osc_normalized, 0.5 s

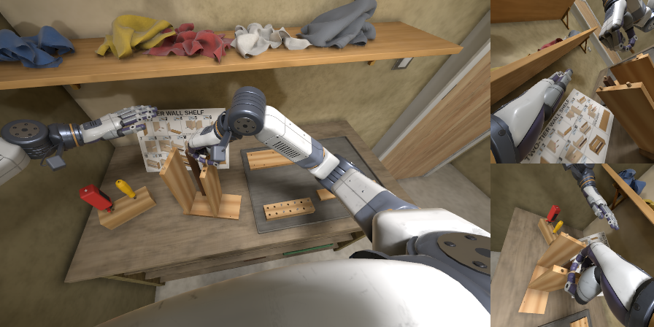R 451 15 343, 2 5 -100, 55 84 5, 0, tips 18 35 106, 19 54 107, 7 45 65, -10 41 58, -22 41 52. L 591 208 347, 22 -50 -84, -35 76 -54, 30, tips 56 -104 74, 27 -144 97, 4 -154 102, -18 -145 97, -40 -123 85. Base. Head -14 52. Camera 123 -17 739, 60 -15 -79, -24 -97 0

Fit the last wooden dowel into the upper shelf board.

[-0.010, 0.086, -0.064, -0.018, -0.047, 0.025, 0.99, 0.000, 0.000, 0.000, 0.000, 0.000, 0.000, 0.000, 0.000, 0.000, 0.000, 0.000, 0.000, 0.000, 0.000, 0.000, 0.000, 0.004, 0.000, 0.008, -0.005, -0.004, 0.39, 0.000, 0.000, 0.000, 0.000, 0.000, 0.000, 0.000, 0.000, 0.000, 0.000, 0.000, 0.000, 0.000, 0.000, 0.000, 0.000, 0.000, 0.000, 0.000, 0.000]
